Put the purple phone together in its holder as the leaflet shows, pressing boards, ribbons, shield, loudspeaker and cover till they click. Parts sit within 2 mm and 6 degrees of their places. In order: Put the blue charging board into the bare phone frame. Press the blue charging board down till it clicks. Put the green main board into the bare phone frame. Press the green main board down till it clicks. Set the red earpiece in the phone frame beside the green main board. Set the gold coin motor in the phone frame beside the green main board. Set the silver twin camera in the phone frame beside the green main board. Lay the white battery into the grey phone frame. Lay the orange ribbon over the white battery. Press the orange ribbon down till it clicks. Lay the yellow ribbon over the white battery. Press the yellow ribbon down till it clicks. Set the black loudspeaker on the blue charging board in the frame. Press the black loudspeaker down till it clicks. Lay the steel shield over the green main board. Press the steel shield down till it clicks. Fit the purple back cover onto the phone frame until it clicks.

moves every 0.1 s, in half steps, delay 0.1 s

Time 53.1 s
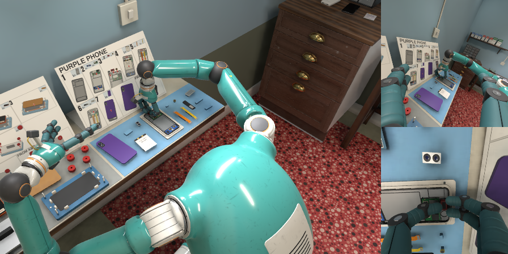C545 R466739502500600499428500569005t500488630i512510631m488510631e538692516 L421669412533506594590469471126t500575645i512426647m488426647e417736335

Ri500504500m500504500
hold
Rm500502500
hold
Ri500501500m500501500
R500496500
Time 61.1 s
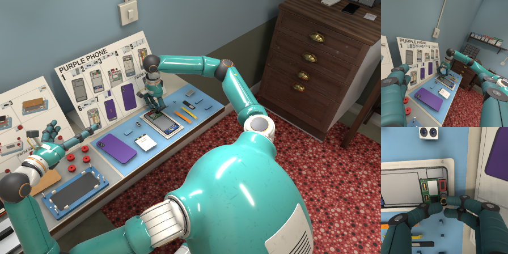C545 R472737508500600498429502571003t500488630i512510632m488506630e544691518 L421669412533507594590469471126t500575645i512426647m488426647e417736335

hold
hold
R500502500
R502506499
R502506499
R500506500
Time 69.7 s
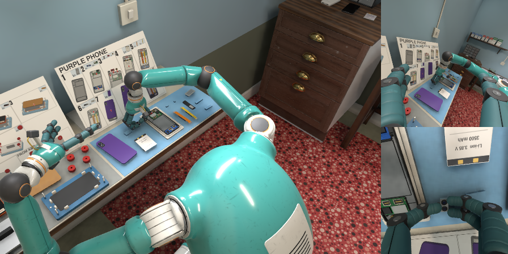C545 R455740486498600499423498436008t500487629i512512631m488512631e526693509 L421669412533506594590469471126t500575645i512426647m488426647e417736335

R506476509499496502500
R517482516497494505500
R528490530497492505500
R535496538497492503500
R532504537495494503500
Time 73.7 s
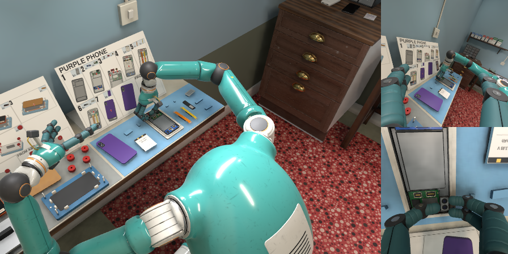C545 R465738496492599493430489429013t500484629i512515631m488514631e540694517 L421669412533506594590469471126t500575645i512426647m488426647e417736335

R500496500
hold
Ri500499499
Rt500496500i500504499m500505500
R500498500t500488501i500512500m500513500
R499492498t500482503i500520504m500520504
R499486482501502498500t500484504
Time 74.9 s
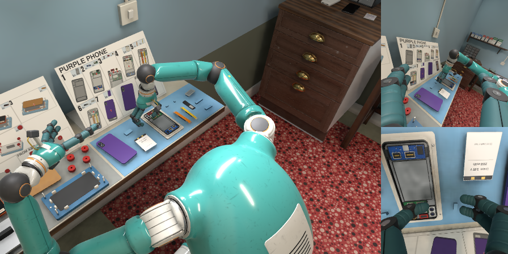C545 R465733483495600496428494430053t500464634i512535634m488534635e534691514 L421669412533507594590469471126t500575645i512426647m488426647e417736335

R500510407503502495500e453488469
R502514429503502495500
R500516454503502497500
R499514473501502498500
R499506488
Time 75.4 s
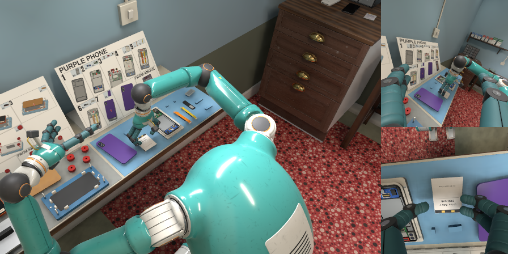C545 R465735463499600500427499432053t500464634i512535634m488534635e523689507 L421669412533506594590469471126t500575645i512426647m488426647e417736335

hold
hold
R502506499
R502510499
R500512500
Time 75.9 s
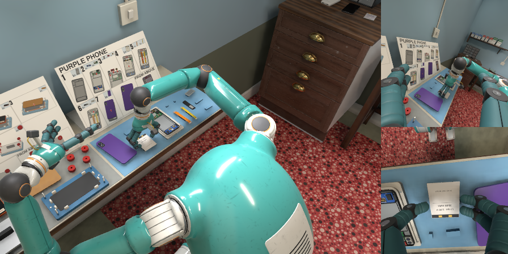C545 R465737460500600500426500433053t500464634i512535634m488534635e522690506 L421669412533506594590469471126t500575645i512426647m488426647e417736335

R499510498
R499508498
hold
R500502500
R500502500
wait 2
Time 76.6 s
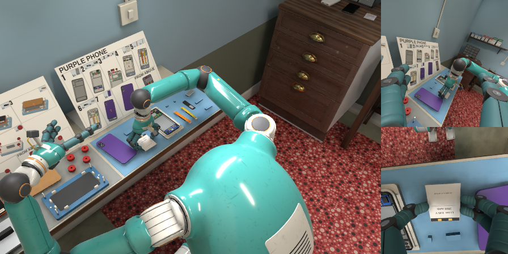C545 R465739460500600500426500433053t500464633i512535634m488535634e522691506 L421669412533506594590469471126t500575645i512426647m488426647e417735335

Rt500501499i500495496m500495496
hold
Ri500495497m500501500
Rt500503499i500501502m500501502
Rt500505498i500501502m500500502
Rm500498500
Ri500498500m500497499
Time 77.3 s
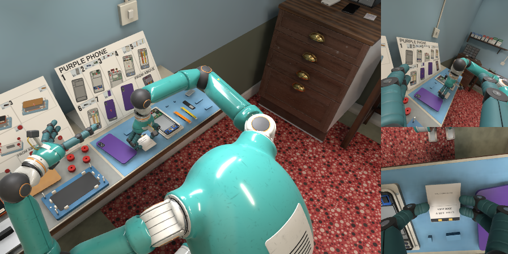C545 R465739460500600500426500433050t500466632i512533633m488533634e522691506 L421669412533506594590469471126t500575645i512426647m488426647e417735335

Ri500497499
hold
Rm500498499
hold
R500496500
R500486500
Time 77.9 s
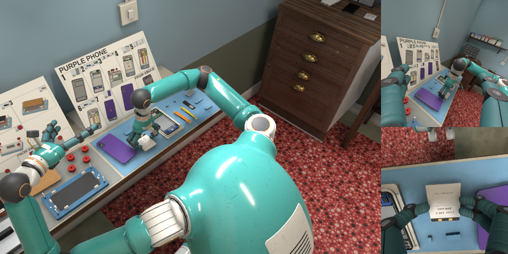C545 R465739460500600500426500433049t500466632i512532632m488532632e522691506 L421669412533506594590469471126t500575645i512426647m488426647e417736335

R504476509
R512476524
R525482541499498502500
R537488561
R545492575498498501500
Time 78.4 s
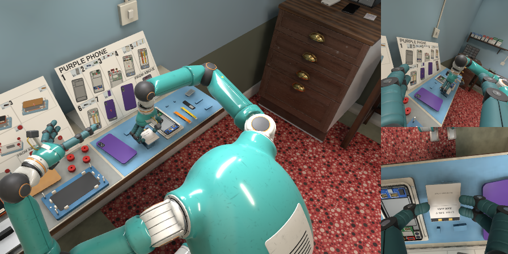C545 R469734466499600499427499432049t500466632i512532632m488532632e526689509 L421669412533506594590469471126t500575645i512426647m488426647e417736335

R549498584498496501500
R546506579499496502500
R538512566499498502500
R527514547498498501500e552502517
R516514529
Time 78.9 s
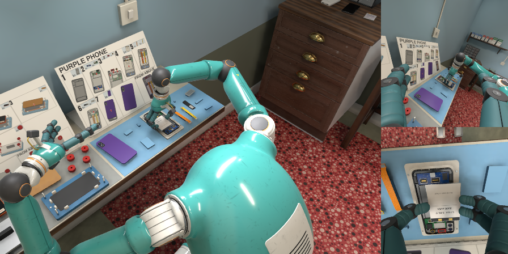C545 R480735486497600498428496430049t500466632i512532632m488532632e546692518 L421669412533506594590469471126t500575645i512426647m488426647e417736335

R507508513500498500500
R503504503
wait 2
R500500500
hold
R500504500
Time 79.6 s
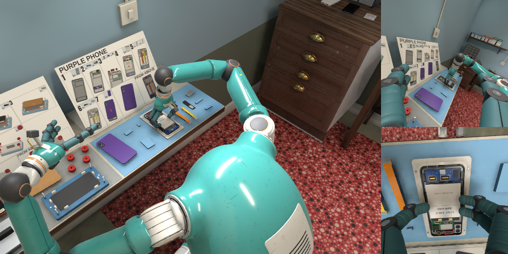C545 R482737489497600497429496430049t500466632i512532632m488532632e550692520 L421669412533506594590469471126t500575645i512426647m488426647e417736335

R498506501502500499500
R498506501
R498502501501500498500t500504498
R500502500
R500502500500500500500
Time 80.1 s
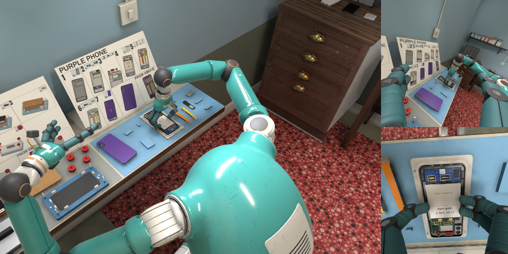C545 R482738489498600498429497429049t500466631i512532632m488532633e550692520 L421669412533506594590469471126t500575645i512426647m488426647e417736335

hold
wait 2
Rt500502500i500499500m500499500
Rt500500501i500499500m500499500
Rt500499501i500502502m500502502
Rt500497503i500503503m500503503
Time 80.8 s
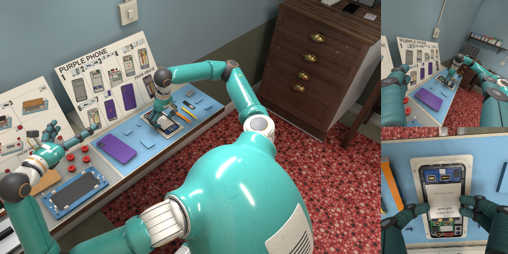C545 R482738489498600498429497430049t500466631i512533632m488533633e550693520 L421669412533506594590469471126t500575645i512426647m488426647e417736335

hold
hold
R500498500i500501501
R500492500
R500488500
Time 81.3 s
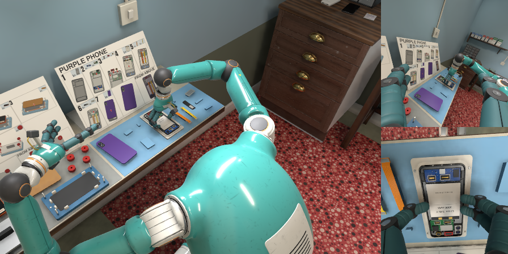C545 R482737489498600498429497430054t500464634i512535635m488535635e550692520 L421669412533506594590469471126t500575645i512426647m488426647e417736335

R500484500
R500486500
hold
hold
hold
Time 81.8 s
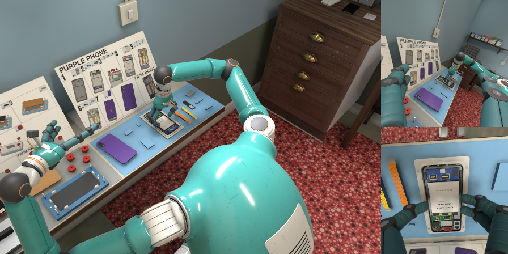C545 R482734489497600498429497429055t500463635i512536636m488536636e549691519 L421669412533506594590469471126t500575645i512426647m488426647e417736335

R510494506t500509495i500492495m500492495
R523488510t500513495i500488495m500488495
R540488518500498500500t500511496i500489496m500489496
R552494524i500492498m500492498
R561502527501498498500i500489499m500489499
R563510529501498498500t500506500i500495500m500495500
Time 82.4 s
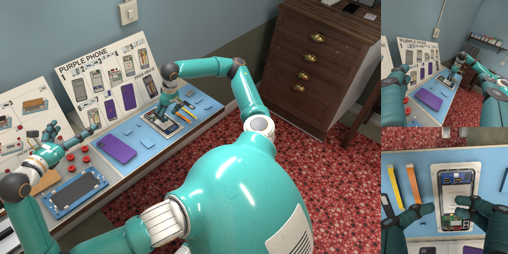C545 R489732492497600498430497429032t500475630i512524631m488524631e558690521 L421669412533506594590469471126t500575645i512426647m488426647e417736335

R554518525499498498500i500495500m500495500
R538522517499498498500t500504500i500496500m500496500
R521518511t500502500
R512514505500498500500t500503500
Rt500499499i500499500m500499500
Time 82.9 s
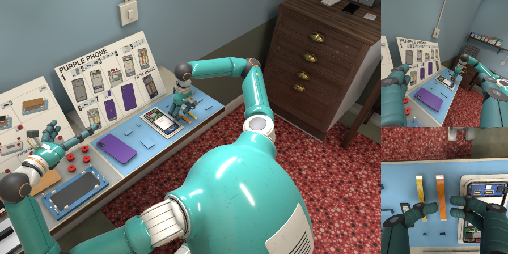C545 R502737498498600499431498428018t500481630i512516631m488516631e571691522 L421669412533506594590469471126t500575645i512426647m488426647e417736335

Rt500502498i500498499m500498499
Rt500500499i500499500m500499500
Rt500503499i500498499m500498499
R500502500t500500501i500501501m500501501
R501504502t500501501
R499508502t500501501
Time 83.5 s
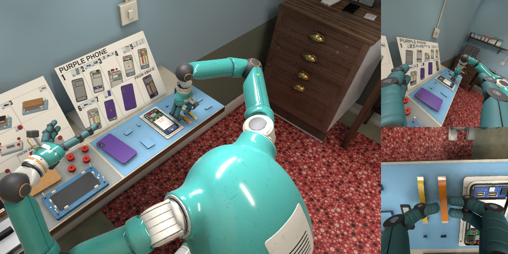C545 R502737498498600499432498427014t500483629i512514630m488514630e572691522 L421669412533506594590469471126t500575645i512426647m488426647e417736335

R498510501m500501500
R498510501
R500506500
R500504500
hold
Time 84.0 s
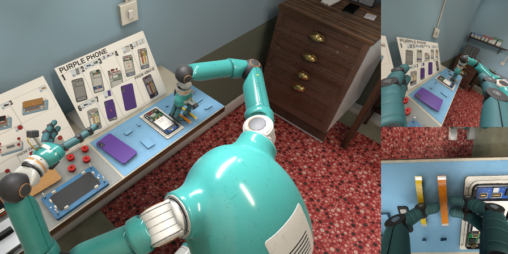C545 R502740498498600499432498427014t500484630i512515631m488515631e572692522 L421669412533507594590469471126t500575645i512426647m488426647e417736335

hold
hold
Rt500505500i500495500m500495500
hold
Ri500494500m500495500
Rt500499500i500499500m500499500
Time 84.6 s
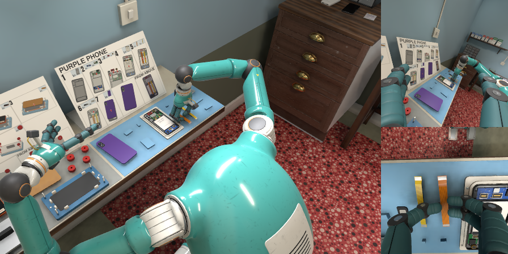C545 R502740498498600499431498427008t500487630i512512631m488512631e572692522 L421669412533506594590469471126t500575645i512426647m488426647e417736335

R500502500t500500499i500499499m500499499
hold
Rt500502499i500499499m500499499
Rm500499500
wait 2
R500490500
R498478499
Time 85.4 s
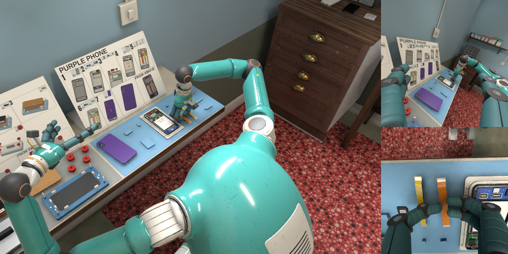C545 R502740498498600499431498427006t500488629i512511630m488511630e572692522 L421669412533506594590469471126t500575645i512426647m488426647e417736335

R483474492502504499500i500499500
R466478482504506501500e456488499
R442486470504506501500e433494497
R426494464505506503500m500499500e415498491
R428506463e418504488
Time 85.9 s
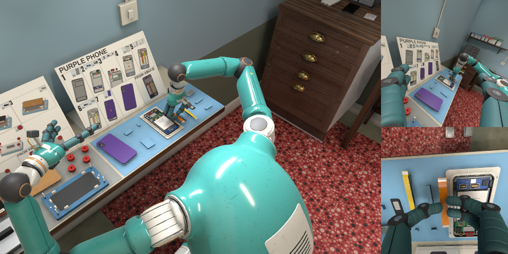C545 R493735494498600501429499430005t500488629i512510631m488511631e563690522 L421669412533507594590469471126t500575645i512426647m488426647e417736335

R440514468505504503500
R461516477503504503500
R478514487502504501500
R491510496
hold
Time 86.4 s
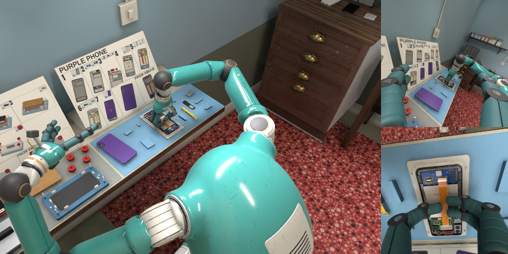C545 R481738488497600504426501433005t500488629i512510631m488511631e548692519 L421669412533507594590469471126t500575645i512426647m488426647e417736335

hold
hold
R502502499501498502500
R502504499503498503500
R500506500
R501506502502498501500
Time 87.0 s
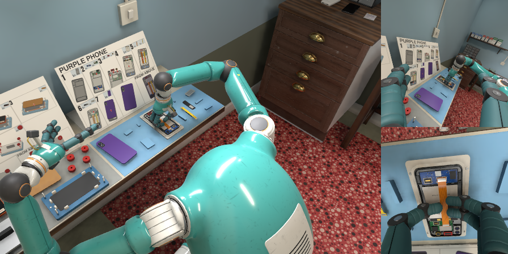C545 R481738487496600505427501432005t500488629i512510630m488511631e548692519 L421669412533506594590469471126t500575645i512426647m488426647e417736335

hold
R501506502
R501506502502500499500
hold
hold
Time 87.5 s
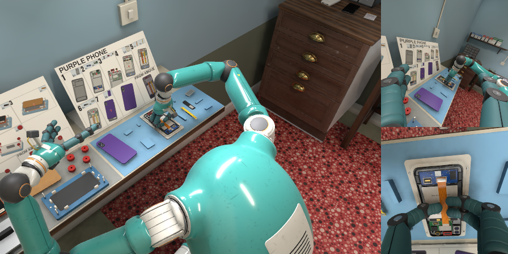C545 R481739488495600506427501431005t500488629i512510629m488510631e548692519 L421669412533506594590469471126t500575645i512426647m488426647e417736335

R500500500500500500500
hold
Rm500498499
hold
Rm500499499
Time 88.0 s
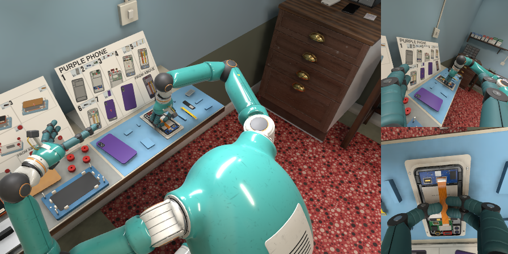C545 R481739488495600506427501431005t500488629i512510630m488510631e548692519 L421669412533506594590469471126t500575645i512426647m488426647e417736335

Rt500501500m500500499
Rt500499500i500501500m500501500
Rt500497500i500503500m500503500
Rt500496500i500504500m500504500
Rt500497500m500503500
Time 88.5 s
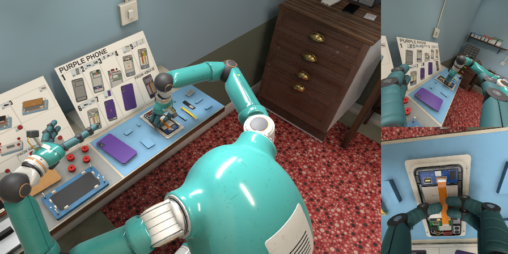C545 R481739488495600506427501431006t500487629i512510630m488511631e548692519 L421669412533506594590469471126t500575645i512426647m488426647e417736335

hold
hold
hold
Ri500501501
R503498503501500496500
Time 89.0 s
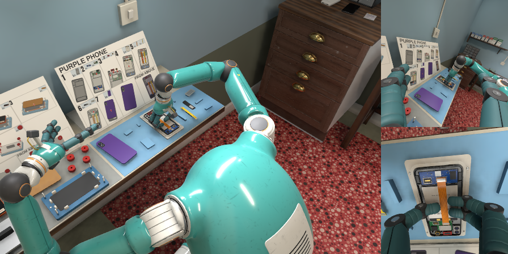C545 R481739488495600506427501431012t500484629i512513629m488514631e548692519 L421669412533506594590469471126t500575645i512426647m488426647e417736335

R509494510501498487500
R510492516500498484500m500501500
R510494516498498486500e495490497
R507500511499500490500e499484498
R503500505501500496500e499488498
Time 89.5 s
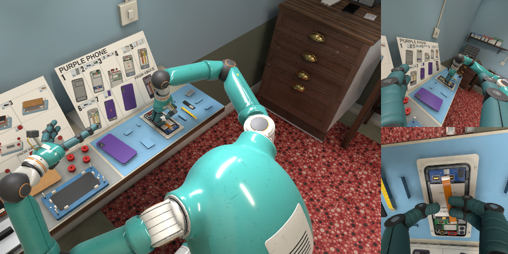C545 R483737490504600506429507430013t500484629i512514630m488514631e547691519 L421669412533506594590469471126t500575645i512426647m488426647e417735335

R501500502e500500500
Re500500500
hold
hold
R506494490492500508500i500501501
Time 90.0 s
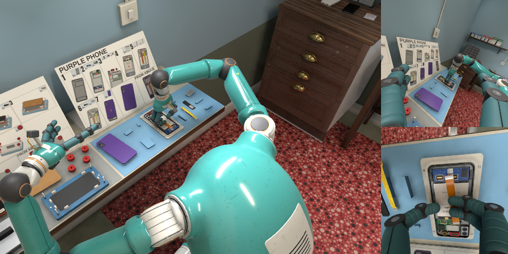C545 R484738491506600506429509430013t500484629i512514630m488515631e547689518 L421669412533507594590469471126t500575645i512426647m488426647e417736335

R511490480482500517500
R518492473478500520500
R520498466478500520500i500501500
R516504473482500517500
R509506485487500512500
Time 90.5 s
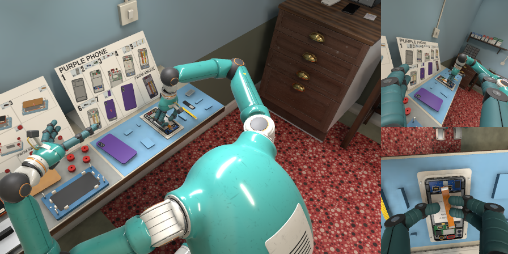C545 R487736485493599493429490430014t500484629i512515631m488515631e557691521 L421669412533506594590469471126t500575645i512426647m488426647e417736335

R502504493493498506500
hold
R500500500500500500500
hold
hold
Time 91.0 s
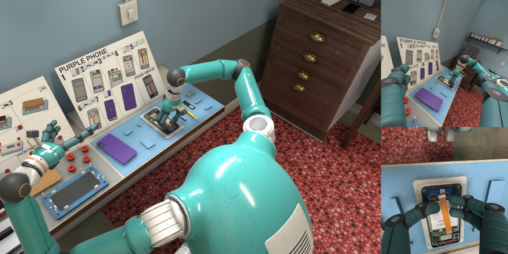C545 R488736483487598487430482431014t500484629i512515631m488515631e561693522 L421669412533506594590469471126t500575645i512426647m488426647e417736335

R500504500
R500508500
R500508500
R500506500
R499504498
R497502495
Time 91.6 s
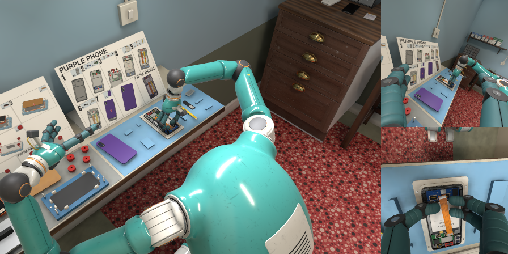C545 R488738483487598487430482431014t500484629i512515631m488515631e561693522 L421669412533506594590469471126t500575645i512426647m488426647e417736335

R494502493t500499501
R492502494
hold
hold
R501500502
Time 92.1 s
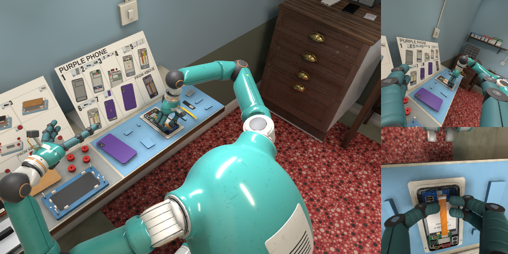C545 R486738482487598487430482431014t500484629i512515631m488515631e559693522 L421669412533506594590469471126t500575645i512426647m488426647e417736335

R503496503t500499502
R506490507
R508488508t500500501
R505490505
Rt500501499
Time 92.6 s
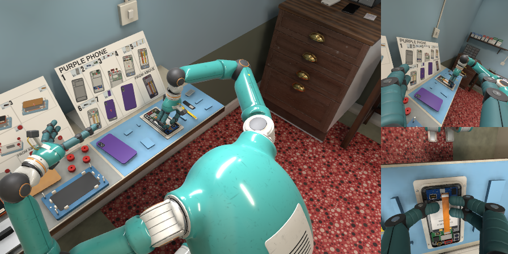C545 R488736483487598487430482431015t500483630i512515631m488515631e561693522 L421669412533506594590469471126t500575645i512426647m488426647e417736335

hold
hold
R500500500500514500500
R499500498500530500500
R501498496501546502500
R503498495502556501500
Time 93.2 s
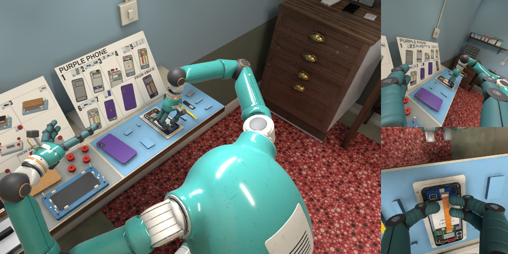C545 R488736483486598488423482439014t500484630i512515631m488515631e561692522 L421669412533506594590469471126t500575645i512426647m488426647e417736335

R503498497502562499500e502484499
R503500495500566500500
R503500495500568500500
R503500495500568500500
R501500496500568500500
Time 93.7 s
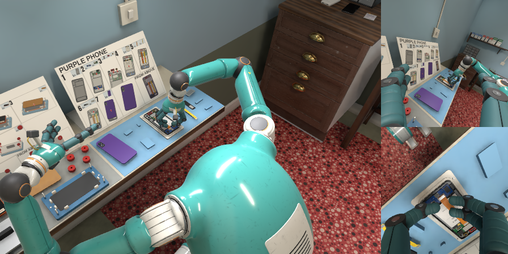C545 R488736482483599497403483484014t500484630i512515631m488515631e561689521 L421669412533506594590469471126t500575645i512426647m488426647e417736335

R500502494500568500500e484484496
R501502496500568500500
R501502496499566502500
R501502496499556502500
R501502498500544500500
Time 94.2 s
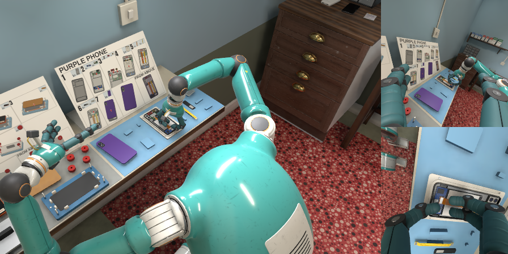C545 R489736481486599508414484549014t500484630i512515631m488515631e556686520 L421669412533506594590469471126t500575645i512426647m488426647e417736335

R500502500500532500500
R500502500500522500500
hold
hold
hold
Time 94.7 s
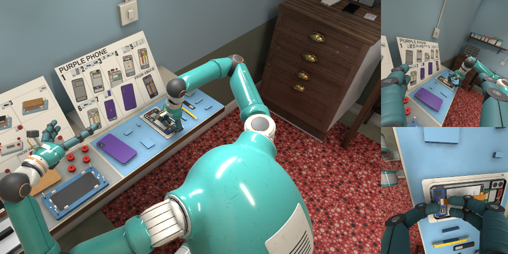C545 R489737480489599511431485570014t500484630i512515631m488515631e554686520 L421669412533507594590469471126t500575645i512426647m488426647e417736335

R500504500
R500508500
R500508500
R498506501
hold
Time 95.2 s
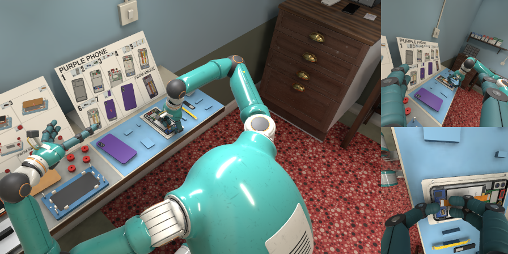C545 R489738480489599511430485570014t500484630i512515631m488515631e554687520 L421669412533506594590469471126t500575645i512426647m488426647e417736335

R497500503
hold
R497500503
hold
hold
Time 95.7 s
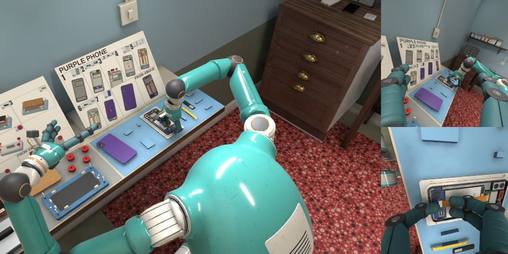C545 R488738481489599511430485570014t500484630i512515631m488515631e553687520 L421669412533506594590469471126t500575645i512426647m488426647e417736335

R502498499
R503494497
R503490497
R503488497
R501490498
hold
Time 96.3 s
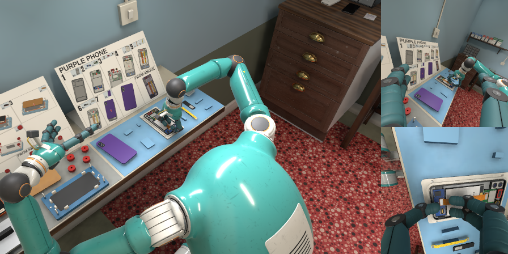C545 R489736480489599511430485570014t500484630i512515631m488515631e553686520 L421669412533506594590469471126t500575645i512426647m488426647e417736335

R500500500
hold
hold
R499498502497486497500
R498496507497470495500
R495496512496456493500
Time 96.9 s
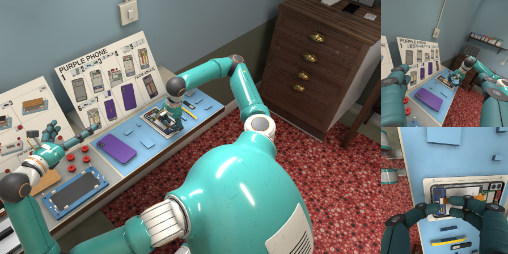C545 R489735481490599509425486565014t500484630i512515631m488515631e554686520 L421669412533506594590469471126t500575645i512426647m488426647e417736335

R493496514496446491500
R492498517495438489500e502500499
R491500519497434488500e498502501
R491500519497432488500
R490500517499430488500
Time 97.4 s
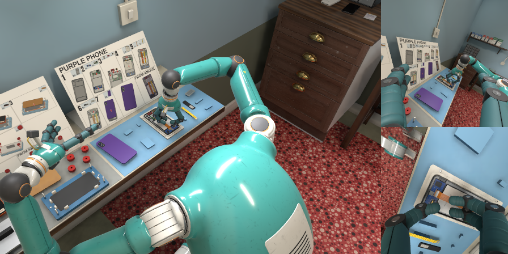C545 R487735485495600501402495518014t500484630i512515631m488515631e554687520 L421669412533507594590469471126t500575645i512426647m488426647e417736335

R492502517501432487500
R492504517501432489500
R491506515503432489500
R491508515505434488500
R493508512504444491500
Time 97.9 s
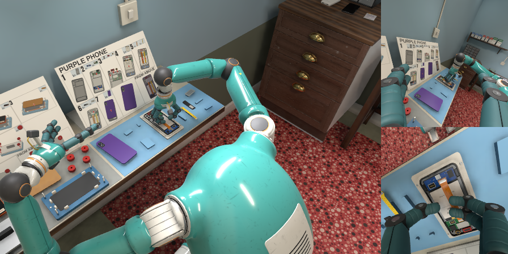C545 R485736489504600502410504456014t500484630i512515631m488515631e549690519 L421669412533507594590469471126t500575645i512426647m488426647e417736335

R496508509503456495500e491496496
R497506505503468497500e495492497
R498504501503480497500
R500502500501490498500
R500502500
